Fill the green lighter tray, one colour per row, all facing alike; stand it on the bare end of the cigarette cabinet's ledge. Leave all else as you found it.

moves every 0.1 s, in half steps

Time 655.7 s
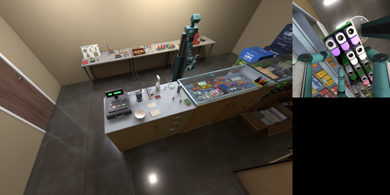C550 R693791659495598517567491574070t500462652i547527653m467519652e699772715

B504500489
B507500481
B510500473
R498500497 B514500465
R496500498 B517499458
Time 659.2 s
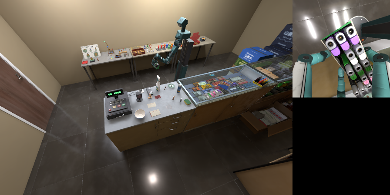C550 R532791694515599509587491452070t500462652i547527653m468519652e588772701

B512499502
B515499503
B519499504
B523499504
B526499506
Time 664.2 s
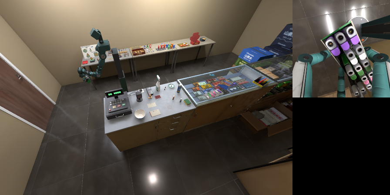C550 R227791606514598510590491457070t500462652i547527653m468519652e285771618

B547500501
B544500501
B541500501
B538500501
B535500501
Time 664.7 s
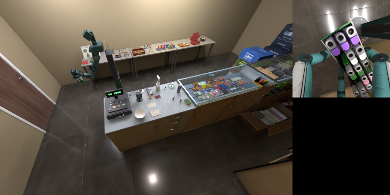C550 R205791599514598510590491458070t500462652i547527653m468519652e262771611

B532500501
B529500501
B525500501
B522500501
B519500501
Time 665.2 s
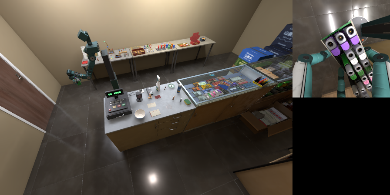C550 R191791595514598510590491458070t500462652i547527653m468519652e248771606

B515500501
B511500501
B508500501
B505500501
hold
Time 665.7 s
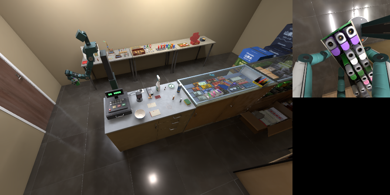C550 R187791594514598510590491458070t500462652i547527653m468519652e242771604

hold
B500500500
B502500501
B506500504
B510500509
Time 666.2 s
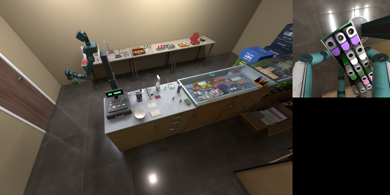C550 R186790593514599510591491459070t500462652i547527653m468519652e241771604

B515500513
B519500516
B524500519
B528501522
B532501526
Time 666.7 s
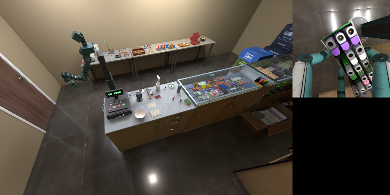C550 R178791582513598511593491465070t500462652i547527653m468519652e232772596

B536501528
B541501532
B544501536
R498500497 B548502539
B551502542
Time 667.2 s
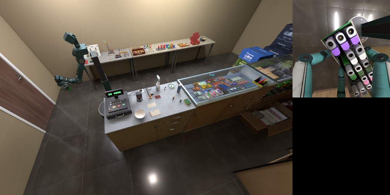C550 R163791555512598513597491479070t500462652i547527653m468519652e216771580

B554502544
B557502546
R502498499 B561503550
B563503552
B565503553
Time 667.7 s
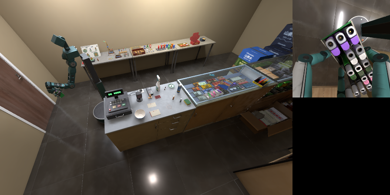C550 R149791519509598515600491497070t500462652i547527653m468519652e197771553

R501500497 B568504554
B570504557
B571504557
B572504557
B573504559
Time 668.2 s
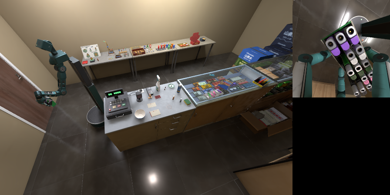C550 R141791473506598516598491519070t500462652i547527653m468519652e181771518

B574504560
B575505560
B575505561
B575505559
B575504558
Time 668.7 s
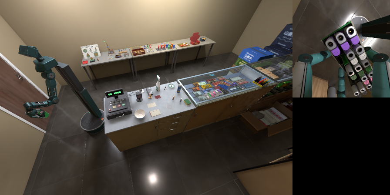C550 R144791424502598517591491541070t500462652i547527653m468519652e173771477

B574504558
B573505560
B572505559
B570504555
B568504553
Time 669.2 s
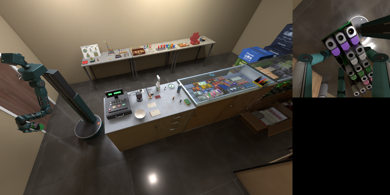C550 R156791382498598517581491559070t500462652i547527653m468519652e174771436

B567504553
B564504551
B562504548
B559503545
B556503542
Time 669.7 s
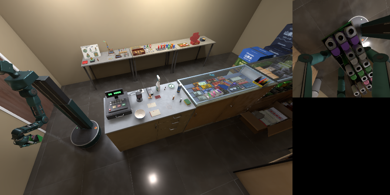C550 R178791342494598517566491575070t500462652i547527653m468519652e183771401

B553503540
B550502537
B546502533
B543502531
B539501528
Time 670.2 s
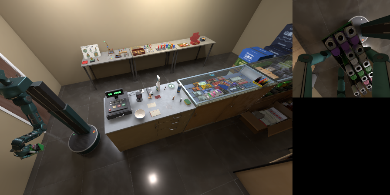C550 R198791318492598516554491584070t500462652i547527653m468519652e194771376

B534501523
B530501521
R498496504 B526501517
B522500513
B518500510
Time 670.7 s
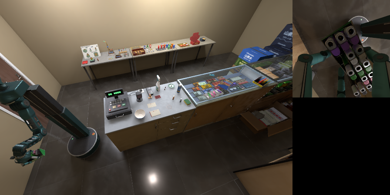C550 R210791305491598515547491588070t500462652i547527653m468519652e202771362

B513500508
B509500506
hold
B502500504
B504500506
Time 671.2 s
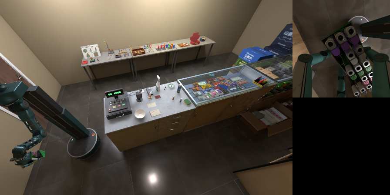C550 R213791303491598515546491588070t500462652i547527653m468519652e204771358

R498498501 B509500510
B514500512
B519500515
B524500517
B528500519
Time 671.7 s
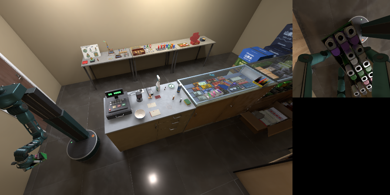C550 R221791297490598514541491591070t500462652i547527653m468519652e210771352

B531500522
B535501527
R503498501 B539501531
B543501534
B547501537
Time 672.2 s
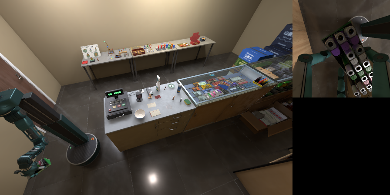C550 R243790281488598513530491595070t500462652i547527653m468519652e223771336

B550502541
R502500499 B553502544
B557502546
B560503547
B562503550
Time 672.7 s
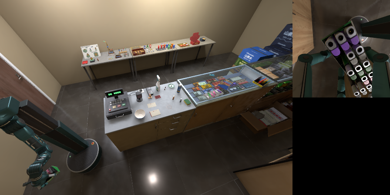C550 R272790266486598511514491599070t500462652i547527653m468519652e246771316

B564503551
B566503553
B569504556
B571504557
B572504557
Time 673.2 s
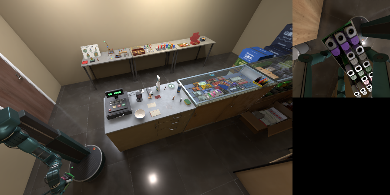C550 R319791253484598507492491599070t500462652i547527653m468519652e279771297

B572504558
B573505559
B574505559
B575505558
B575505558
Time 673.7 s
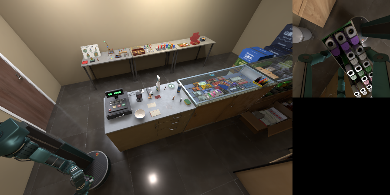C550 R368791251483598504469491595070t500462652i547527653m468519652e318771285

B575505558
B574504557
B573504556
B572504556
B571504555
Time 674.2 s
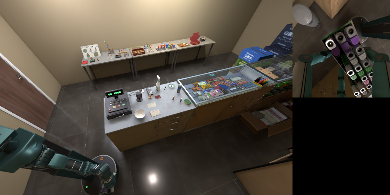C550 R415791259482598500448491585070t500462652i547527653m468519652e360771281

B569504553
B567504552
B566503550
B564503547
B561503546
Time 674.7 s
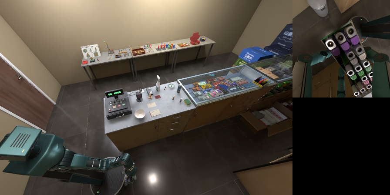C550 R456791277483598496432491573070t500462652i547527653m468519652e397771287

B558503545
B555502541
B552502538
B549502536
B545502534
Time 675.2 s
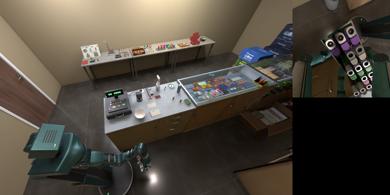C550 R482791294484598494422491562070t500462652i547527653m468519652e426771297

B541501530
B538501527
B534501524
B530501521
B525500517
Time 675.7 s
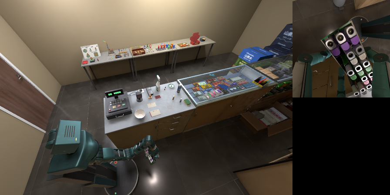C550 R502791311485598492415491552070t500462652i547527653m468519652e444771306

R498498497 B521500514
B517500512
B512500510
B508500506
B504500504
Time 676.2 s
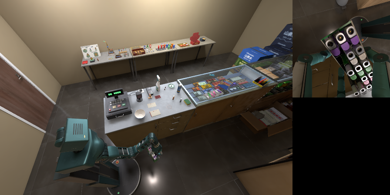C550 R508791316485598491413491549070t500462652i547527653m468519652e452771310

hold
hold
B501500500
B503500500
B506500500
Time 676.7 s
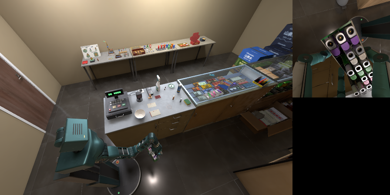C550 R508791316485598491413491549070t500462652i547527653m468519652e452772310

B509500500
B513500500
B517500499
B521500499
B524500498
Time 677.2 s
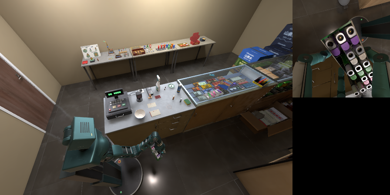C550 R517791319485598491413491549070t500462652i547527653m468519652e460772312

B527500498
B531500498
B534500499
B537500500
B540500500
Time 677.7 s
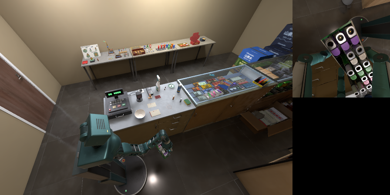C550 R532791322485598491413491548070t500462652i547527653m468519652e477772316

B543500500
B546500500
B549500500
B552500501
B554500501
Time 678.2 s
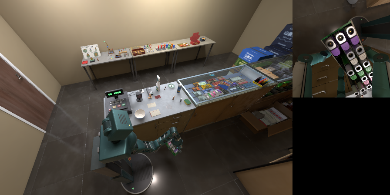C550 R560791329485598491413491548070t500462652i547527653m468519652e502772322

B557500501
B559500501
B561500501
B563500502
B565500502
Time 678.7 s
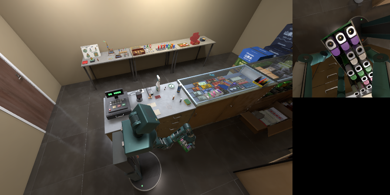C550 R592791337485598491413491548070t500462652i547527653m468519652e533772329

B567500502
B569500502
B570500502
B571500502
B573500503
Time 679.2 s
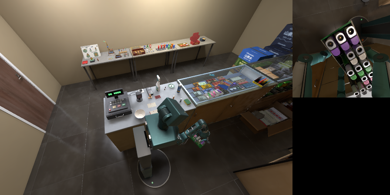C550 R630791347485598491412491547070t500462652i547527653m468519652e570772338

B574500503
B574500502
B575500502
B576500503
B576500503
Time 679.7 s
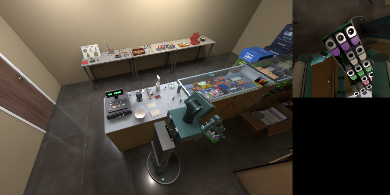C550 R669791358485598491412491546070t500462652i547527653m468519652e609771349

B576500502
B576500502
B576500503
B576500503
B575500503
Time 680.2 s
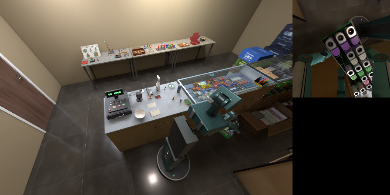C550 R705791368485598491411491546070t500462652i547527653m468519652e650771360

B574500502
B574500502
B573500502
B572500503
B570500503
